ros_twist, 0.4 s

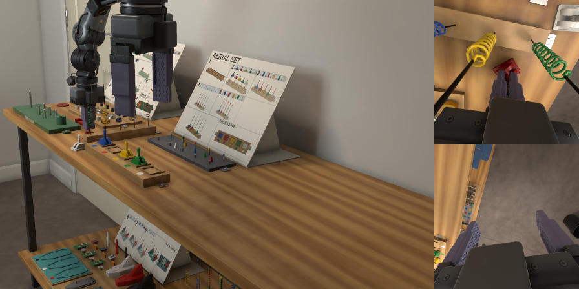R 522 -226 1100, 0 0 -100, 0 -100 0, 94. L -110 485 821, 0 0 -100, -52 -86 0, 7. Base. Camera 928 -904 1268, -38 88 -29, 92 40 2

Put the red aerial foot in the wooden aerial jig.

right_twist: {linear: {x: 0.000, y: 0.000, z: 0.000}, angular: {x: 0.00, y: 0.00, z: 0.00}}
right_gripper: {position: 0.094}
left_twist: {linear: {x: -0.016, y: -0.041, z: 0.112}, angular: {x: 0.00, y: 0.00, z: 0.23}}
left_gripper: {position: 0.000}
cmd_vel: {linear: {x: 0.000, y: 0.000}, angular: {z: 0.000}}
